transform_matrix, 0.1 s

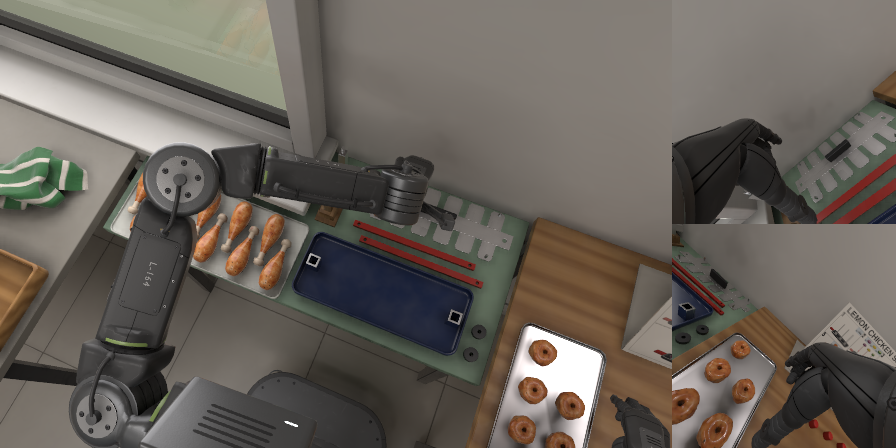R 317 -472 965, 0 0 -100, 100 0 0, 74, tips 13 -10 103, 16 89 104, 4 63 100, -11 71 102, -23 78 90. L 567 -47 1009, 0 0 -100, -100 0 0, 60, tips 13 11 103, 13 -88 104, 5 -37 63, -8 -34 55, -18 -32 50. Base. Camera 172 -74 1839, 32 15 -93, 39 -92 -2
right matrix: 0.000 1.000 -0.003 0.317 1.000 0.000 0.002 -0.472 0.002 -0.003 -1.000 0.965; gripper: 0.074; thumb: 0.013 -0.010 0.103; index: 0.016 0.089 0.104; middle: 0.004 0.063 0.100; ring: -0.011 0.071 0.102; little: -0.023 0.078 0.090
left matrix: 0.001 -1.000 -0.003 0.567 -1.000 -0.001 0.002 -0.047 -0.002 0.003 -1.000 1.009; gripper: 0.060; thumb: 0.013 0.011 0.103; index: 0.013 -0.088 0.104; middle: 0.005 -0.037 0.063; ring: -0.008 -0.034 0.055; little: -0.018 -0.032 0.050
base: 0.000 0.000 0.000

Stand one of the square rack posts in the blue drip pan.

right matrix: 0.000 1.000 -0.003 0.317 1.000 0.000 0.003 -0.472 0.003 -0.003 -1.000 0.965; gripper: 0.060; index: 0.014 0.089 0.104; middle: 0.005 0.037 0.063; ring: -0.009 0.034 0.059; little: -0.017 0.031 0.057
left matrix: 0.001 -1.000 -0.002 0.567 -1.000 -0.001 0.001 -0.047 -0.001 0.002 -1.000 1.009; thumb: 0.013 0.010 0.103; index: 0.013 -0.089 0.104; middle: 0.005 -0.037 0.062; ring: -0.008 -0.034 0.056; little: -0.018 -0.033 0.050
